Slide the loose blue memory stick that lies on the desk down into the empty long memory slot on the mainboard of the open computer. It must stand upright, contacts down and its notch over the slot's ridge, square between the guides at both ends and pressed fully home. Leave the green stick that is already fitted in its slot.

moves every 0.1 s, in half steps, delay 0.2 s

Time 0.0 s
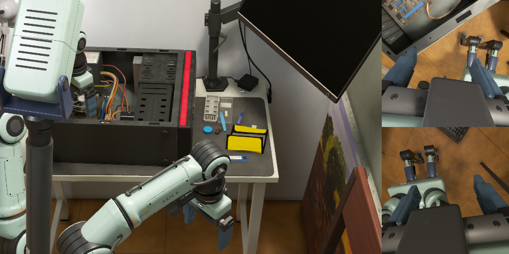C542 R509778458500600500570500429094e449744421 L420793586500600500570500429094e386753522

hold
R500496500 L500496500
R500488500e509488485 L500488500e500488500
R500474500e514476477 L500474500e500474500
R500460500e518460471 L500458500e500458500
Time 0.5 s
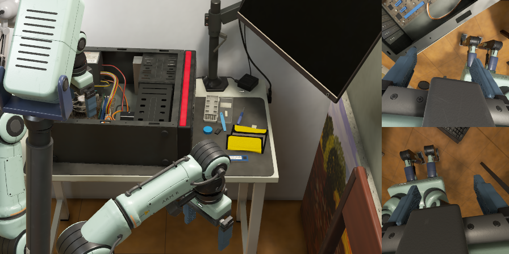C542 R509778458500600500570500429094e450744421 L420793586500600500570500429094e386752522

R502446499e520454476 L502446499e500450500
R501434502e524450479 L501434502e503448503
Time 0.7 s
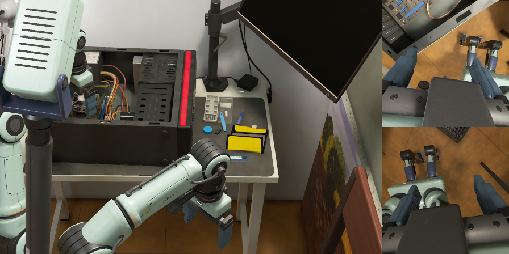C542 R509776458500600500570500429094e451743419 L420791586500600500570500429094e386751522

R501432502e522450484 L501434502e503448503
R501438502e516450487 L501438502e503448503
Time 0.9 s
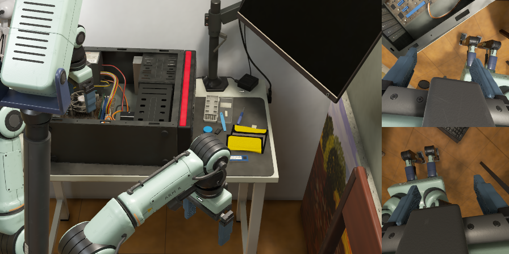C542 R509772458500600500570500429094e452739417 L420787586500600500570500429094e386747522

R500444500e511450491 L501444502e500446500
R500446500e509450492 L501446502e500444500
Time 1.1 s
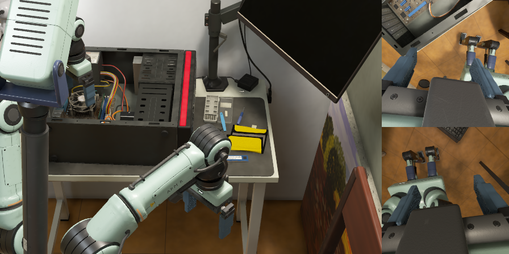C542 R509766458500600500570500429094e454735416 L420781586500600500570500429094e386743522

R501446502e508448492 L501444502e500442500
R503444501e508446492 L501444502e499440498
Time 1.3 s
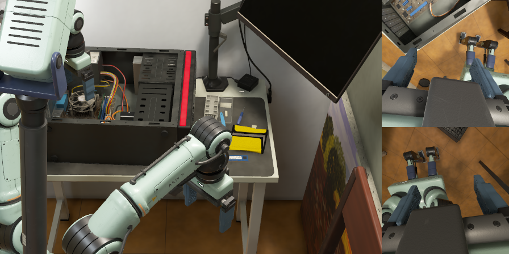C542 R510760458500600500570500429094e456728414 L420775586500600500570500429094e386736523

R503444501e506444493 L503442501e499438498
R503442501e506444493 L503440501e498436496
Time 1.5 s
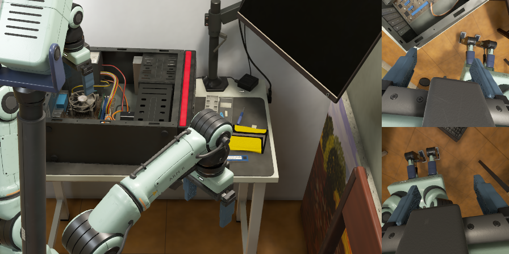C542 R509756458500600500570500429094e456726414 L420772586500600500570500429094e387734523

R501442502e506444493 L502440499502500499500e498434496
R501442502502500499500e506444493 L501442502e498434496
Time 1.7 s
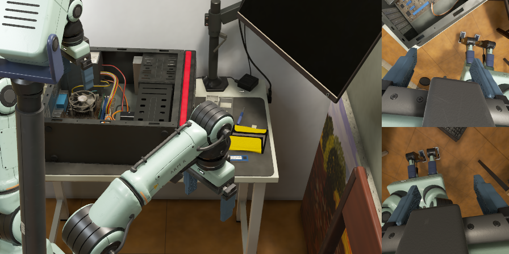C542 R510750458500600500570500429094e457719413 L421766586500600500570500429094e387726523

R501446502e503446492 L500446500e497434497
R500448500e503446492 L501450502e499434498
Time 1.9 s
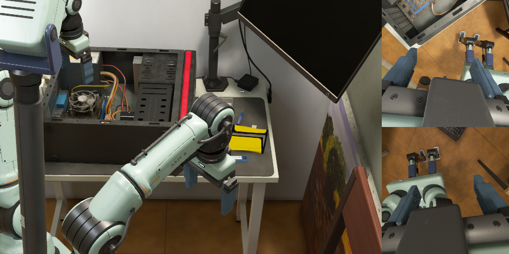C542 R510747459500600500570500429094e457717413 L421762586500600500570500429094e387723523

R500452500e504448494 L500452500e497434497
R500460500498500501500e503452492 L498462501e496434495
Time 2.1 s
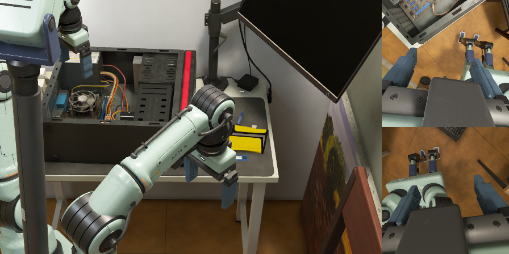C542 R510741459501600501570500429094e458710412 L421756586500600501570500429094e386715522

R499474498e503464492 L497474497498500501500e496448495
R497488497e503480492 L497490497e498468496
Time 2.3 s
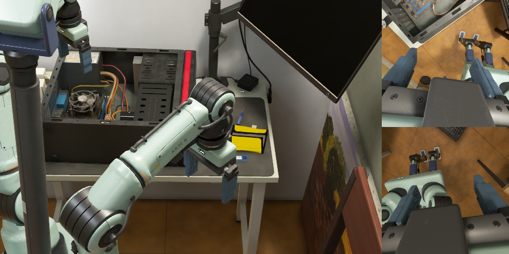C542 R510738459501600501570500429094e458708412 L421753586501600501570500429094e386712522

hold
hold
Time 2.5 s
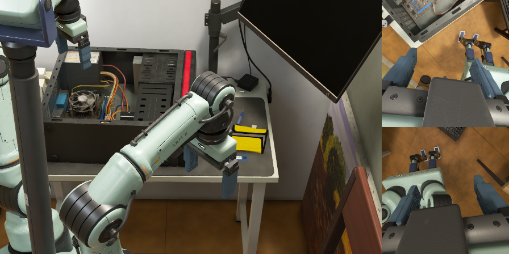C542 R510735459501600501570500429094e458704411 L421750586501600501570500429094e386707521

L496496495
hold
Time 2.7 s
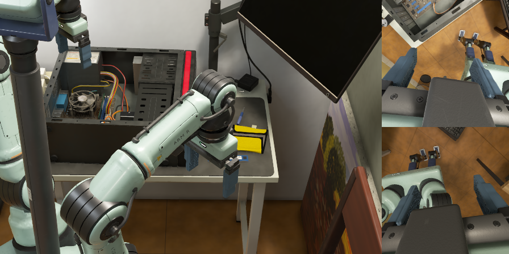C542 R510735459500600500570500429094e458703411 L421750587500600500570500429094e385705521

hold
L508500503500498500495
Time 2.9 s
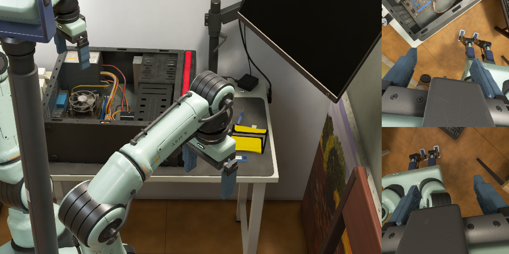C542 R509735458500600500570500429094e458703410 L420750586500600500570500429094e385706521

L525510502497492499500
L549524503496482500494
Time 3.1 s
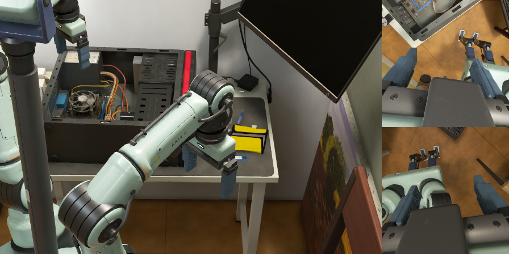C542 R509734458500600500570500429094e458703410 L420750586500600500570500429094e385706521

L584540507492468497500
L611554511489452496495
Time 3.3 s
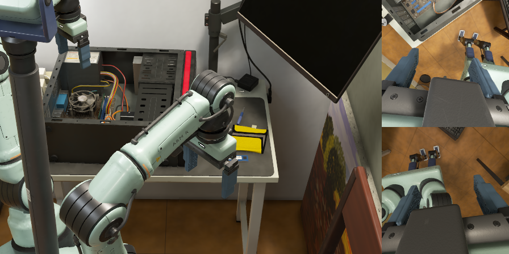C542 R509735458500600500570500429094e458703411 L421750586500600500571500430089e386706521

L629562512487438495500
L639568510486426493494
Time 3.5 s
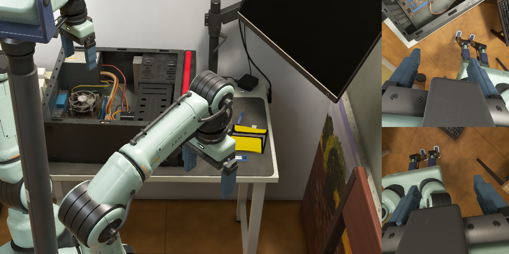C542 R509734458500600500570500429094e458703411 L426753586501600498576498435083e388706524

L641568509483416492500
L644568510483410490495
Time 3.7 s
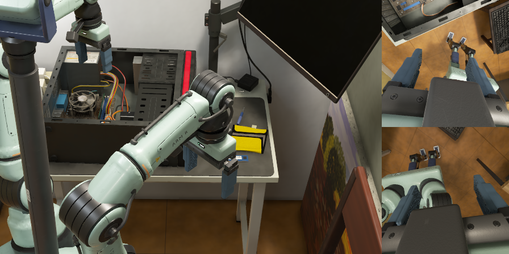C542 R509734458500600500570500429094e458703411 L437758588503600495586495448078e393708529

L643568513481406491500
L641568513481404491495
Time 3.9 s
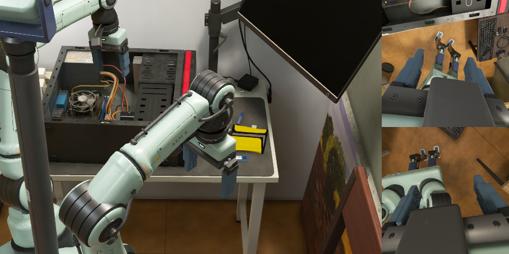C542 R509734458500600500570500429094e458703411 L449764588506599491595492470072e399710535

L638566512479402492500
L636564513480402489494
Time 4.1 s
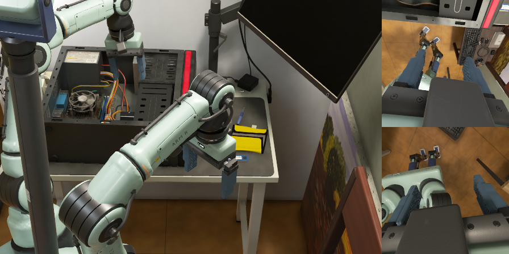C542 R509734458500600500570500429094e458703411 L461770589511599488599488496067e405713539

L637562515480402489500
L638564517481402491495
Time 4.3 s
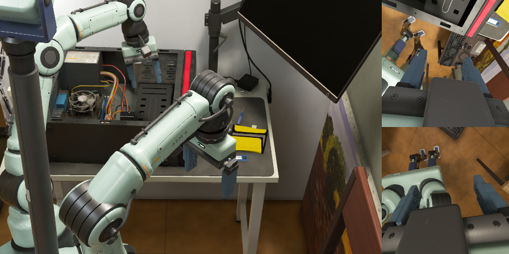C542 R509734458500600500570500429094e458703411 L472775590517598486596487524062e412717543

L641566518481402491500
L643568519481404491494
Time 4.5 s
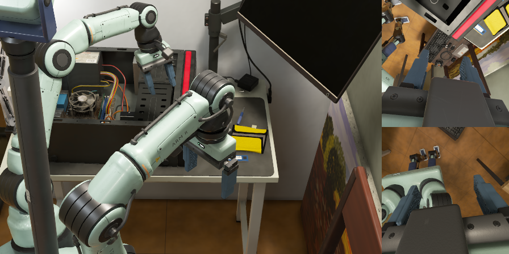C542 R509734458500600500570500429094e458703411 L483781592524596486585486551056e418721546

L643568519483408490500
L641570520483414490496
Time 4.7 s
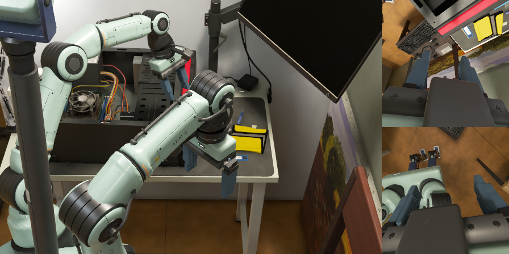C542 R509734458500600500570500429094e458703411 L495786593529595488567489573051e425725548

L635580520485422491500
L625592518488432492500
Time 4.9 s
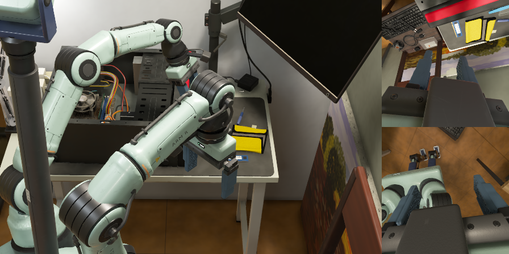C542 R509734458500600500570500429094e458703411 L507792594534594491545492589045e432730549

L605612516491450495500
L584626512494468496500
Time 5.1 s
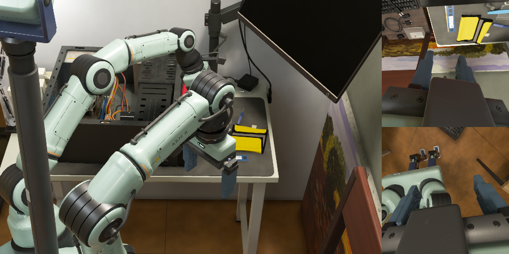C542 R509734458500600500570500429094e458703411 L518798596538592495523496597041e441737549

L554634509497484499500
L532632508
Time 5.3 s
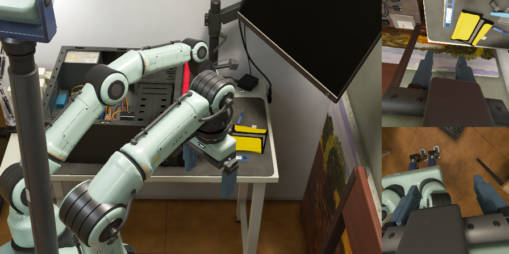C542 R509734458500600500570500429094e458703411 L530810597540592499504500600041e451751549

L514618507502498499500
L506602504
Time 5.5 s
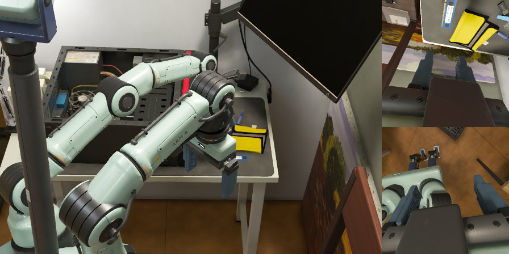C542 R509734458500600500570500429094e458703411 L535821598540592500499501600041e455759550

L501580502
L500562500
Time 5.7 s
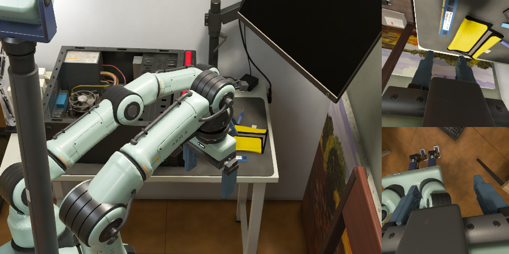C542 R509734458500600500570500429094e458703411 L536829598540592500499500600041e456762550

L500536500
hold
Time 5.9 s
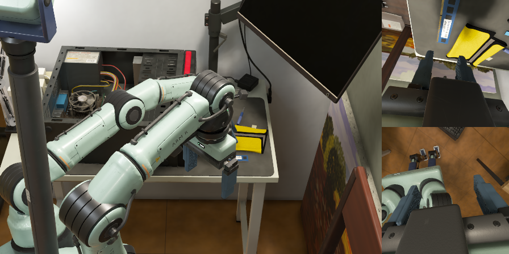C542 R509734458500600500570500429094e458703411 L536838598540591500499500600041e456767551

hold
hold
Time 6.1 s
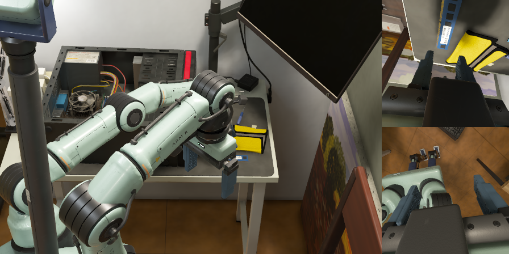C542 R509734458500600500570500429094e458703411 L536841598540591500499500600041e457768551

hold
L501520497
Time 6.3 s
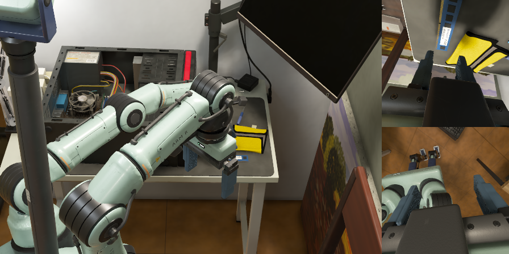C542 R509734458500600500570500429094e458703411 L536841598541591501499500600041e457768551

L499540494
L501560491
L499560494
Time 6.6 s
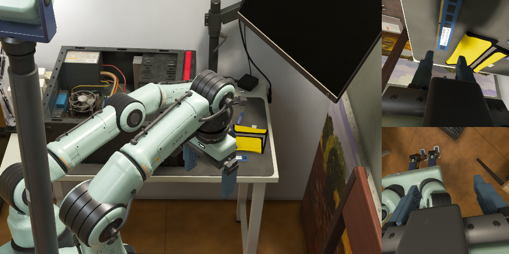C542 R509734458500600500570500429094e458703411 L536841598541591501499500600041e457768551

L500554496
L500544496
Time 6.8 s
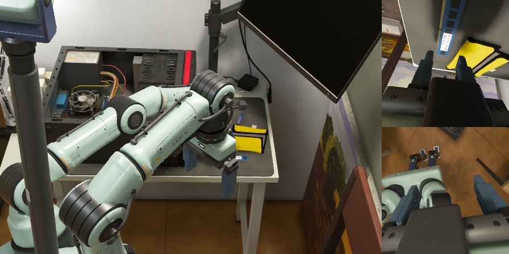C542 R509734458500600500570500429094e458703411 L536847597541591501499500600041e457772551

L501532497
L501522497
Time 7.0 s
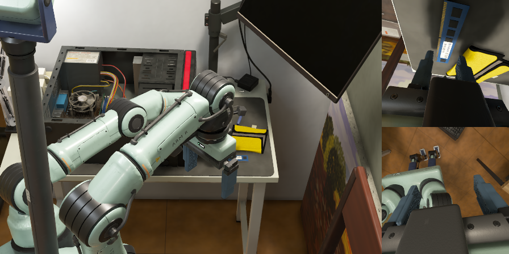C542 R509734458500600500570500429094e458703411 L536851597540591500499500600041e457773551

L500512500
L500506500
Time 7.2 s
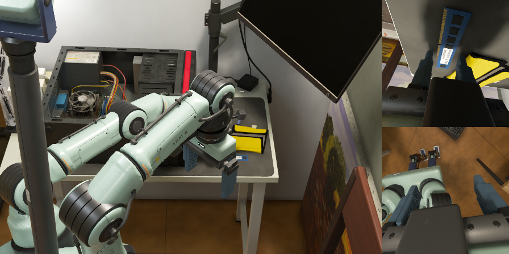C542 R509734458500600500570500429094e458703411 L536854597541591500499500600041e458776551

hold
L500500500500500500460
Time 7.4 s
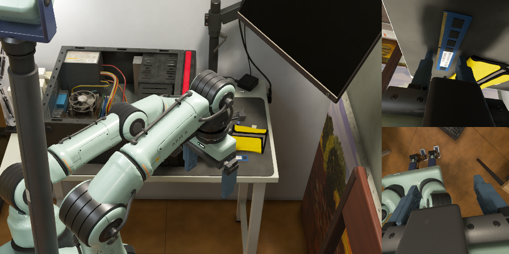C542 R509734458500600500570500429094e458703411 L536856597541591501499500600041e458777551

hold
hold
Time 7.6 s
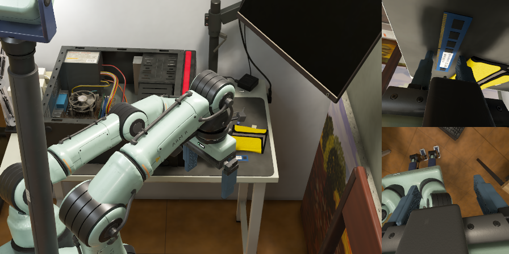C542 R509734458500600500570500429094e458703411 L536856597541591501499500600041e458777551

hold
hold
